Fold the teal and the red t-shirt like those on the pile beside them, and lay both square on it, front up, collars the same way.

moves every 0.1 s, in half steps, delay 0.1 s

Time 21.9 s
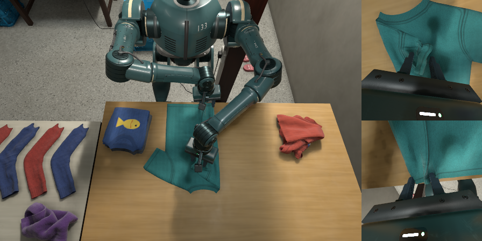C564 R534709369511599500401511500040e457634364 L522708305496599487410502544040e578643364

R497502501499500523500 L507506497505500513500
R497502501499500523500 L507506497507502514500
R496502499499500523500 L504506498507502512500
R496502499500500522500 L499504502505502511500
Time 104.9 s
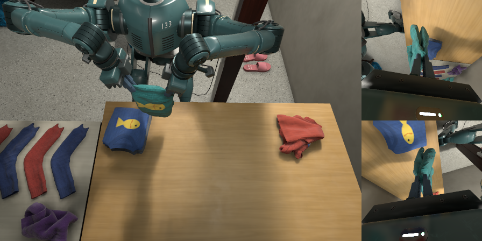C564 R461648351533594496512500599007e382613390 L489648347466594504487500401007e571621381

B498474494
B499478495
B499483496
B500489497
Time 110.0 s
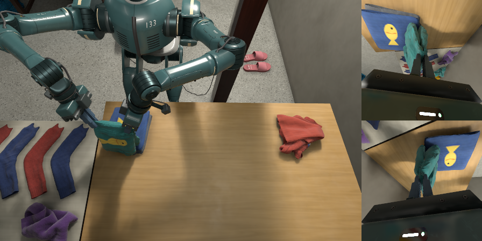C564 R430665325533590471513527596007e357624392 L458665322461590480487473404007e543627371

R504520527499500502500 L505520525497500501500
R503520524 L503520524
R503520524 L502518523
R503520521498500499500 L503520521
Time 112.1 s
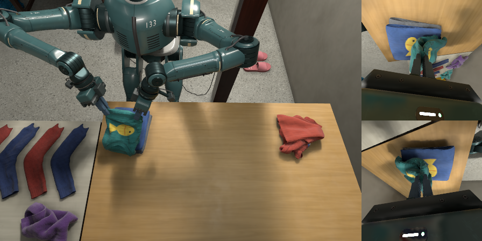C564 R433682346532589467513531594007e349626398 L461682342460588476488468406007e555630376

R504530534497500501500 L504530534497500501500
R504532534497500501500 L505532532496500499500
R503532531496500499500 L505532532496500499500
R504530529496498499500 L503530528497500501500e506504502
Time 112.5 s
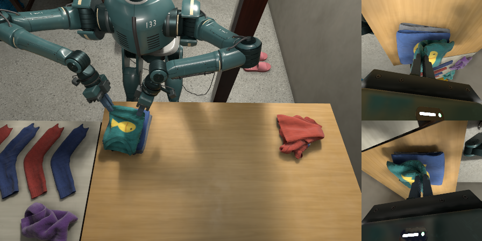C564 R434689353532588465513533594007e347628399 L462689349459588474487466407007e558632377

R504530527496498502500 L502530526496500502500e503502502
R502528523496500502500 L504528522
R502524518e502502497 L504524519497500501500
R502520516498500499500e501500498 L502522516496500499500
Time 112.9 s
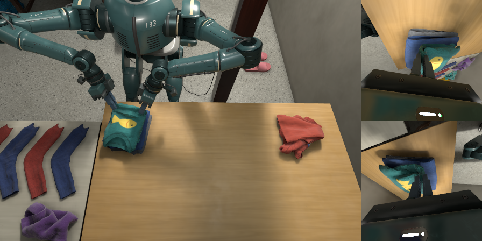C564 R435695359532587462512536592007e347630399 L463695355459586471488463408007e559633377

R502512511 L500514510
hold
R500502500
R498500499499500502500
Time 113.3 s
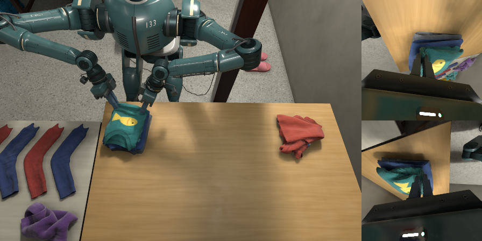C564 R435698361532586461512537592007e347630398 L463698357459586470488462409007e559634377

R500500500
R500500500
hold
hold
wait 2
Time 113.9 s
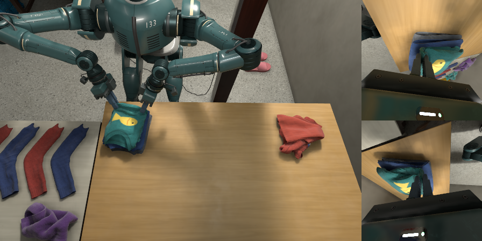C564 R435698361532586461512537592007e347630398 L463698357459586470488462408007e559634377

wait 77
R501500506 L501500506
R500500510 L500498510
R501498513 L501498513503500499500
R503498514 L503498514
R503498514 L503498514
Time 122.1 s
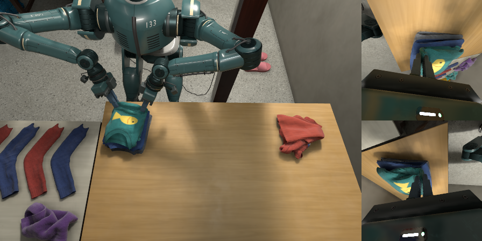C564 R435698362531586461512538592007e347630398 L463698359459586470488462408007e559634377

R502500511 L502500511
R500500507 L501500506
R501500503
hold
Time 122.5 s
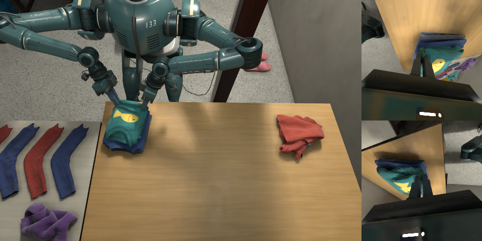C564 R435698365531586461512538592007e347629398 L464698361459586471487463408007e559634377

hold
hold
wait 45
R500488493501502498500 L499488494
R498474484 L497474486503498499500
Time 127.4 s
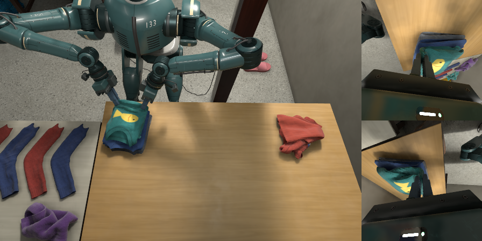C564 R436698365532586461512537592007e347629398 L464698361459586471487463408007e559634377

R497466479501500498500 L497468479
R497466479503500499500 L497468479503500499500
R497466476503500499500 L498466477
R496464473503500499500 L498464474503500499500
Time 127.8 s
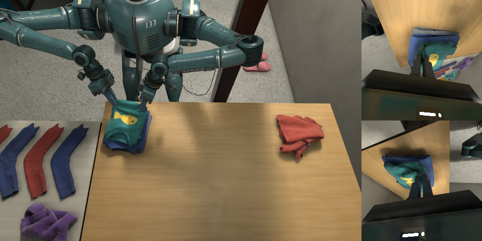C564 R435691360532587462513535593007e347628400 L463691357460587472488465407007e559631378

R496464473 L496462473
R496462471503500499500e505486503 L496462471503500499500
R495462468e508484503 L497462469
R496460463 L496462466502500501500
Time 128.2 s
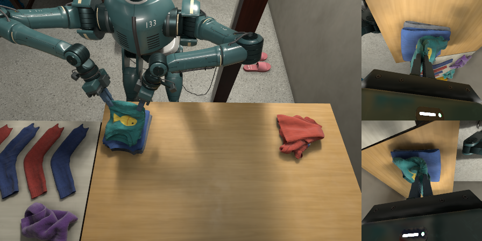C564 R434682354533588464513533593007e347626401 L462683351460588474488467406007e558629378

R496460463503500499500 L496460463503500499500
R495458461 L495458461503500499500
R496458459503500499500 L495458461503500499500e482486495
R496456459503502499500 L495458461503498499500e479484495
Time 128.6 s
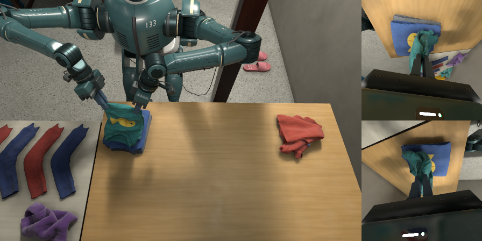C564 R433673345533588467513531594007e349623400 L461673342460589476488469406007e555627377

R494454459 L495454461503498499500e477486494
R494450459500500500500 L495452461e477488492
R494444459 L494446459e474486492
R495440458500500500500 L495442458e471484493
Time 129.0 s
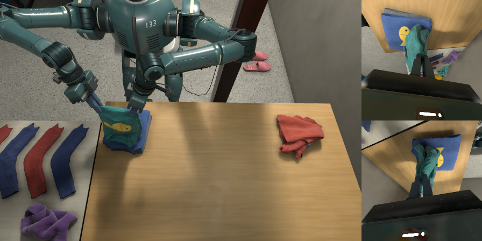C564 R432663338533589468513530595007e352622398 L460664334460589477488471405007e551625376

R494440459 L494440459e467482495
R495444461 L494444462e467482495
R499456466 L498454467
R504470469497500501500 L505468472
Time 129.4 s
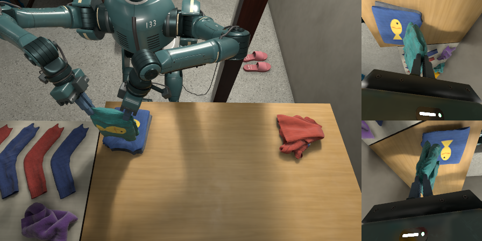C564 R431650328533589468513529595007e359618395 L459650325460589477488471405007e543620375

R522482474497498501500 L521480476497498501500
R540486476497496501500 L538484480497496501500
R559488480496496499500 L559488484497494501500
R570490482494496501500 L569490487496496502500
